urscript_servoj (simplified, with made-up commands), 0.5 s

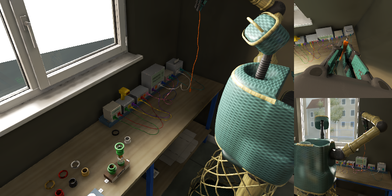R joints 165 54 53 100 -73 -99 61, 628 -416 782, 41 -22 -88, -47 -88 0, 11. Torso joints 785. Camera -81 1066 1162, 50 -63 -59, -78 -62 1
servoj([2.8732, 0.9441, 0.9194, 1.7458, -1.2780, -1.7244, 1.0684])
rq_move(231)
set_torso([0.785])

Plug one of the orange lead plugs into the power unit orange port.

rq_move(254)
